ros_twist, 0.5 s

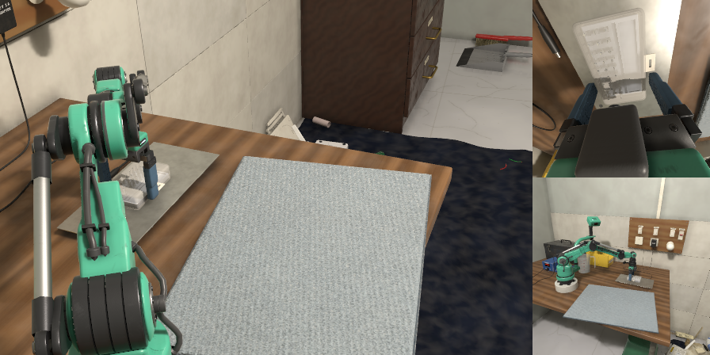R 388 265 38, 0 0 -100, 1 -100 0, 76. Camera -345 -315 619, 77 36 -54, 40 -92 -4

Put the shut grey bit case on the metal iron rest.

twist: {linear: {x: -0.031, y: -0.022, z: 0.119}, angular: {x: 0.00, y: 0.00, z: 0.00}}
gripper: {position: 0.076}
